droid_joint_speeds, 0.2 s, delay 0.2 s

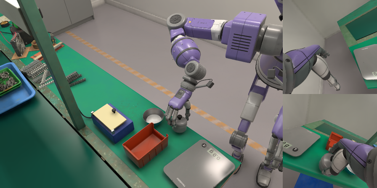R joints -44 83 60 141 26 -57 90, 441 -320 49, 24 12 -96, 92 -36 18, 58, tips 18 10 124, 21 82 125, 3 83 125, -13 77 121. L joints 133 24 -73 100 -115 99 -110, 564 18 248, 0 0 -100, -100 0 0, 96, tips 15 12 123, 21 -106 124, 4 -106 125, -13 -107 122. Torso joints 288. Camera 1052 -37 832, -59 -45 -67, -53 84 -10

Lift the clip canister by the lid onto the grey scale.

[0.38, -0.65, -0.75, -0.10, -1.32, 0.85, 0.77, 0.55, -0.007, 0.000, 0.000, 0.000, 0.000, 0.000, 0.000, 0.000, 0.000, 0.000, 0.000, 0.000, 0.00, 0.00, 0.00, 0.00, 0.00, 0.00, 0.00, 0.00, 0.000, 0.000, 0.000, 0.000, 0.000, 0.000, 0.000, 0.000, 0.000, 0.000, 0.000, 0.000, 0.000]
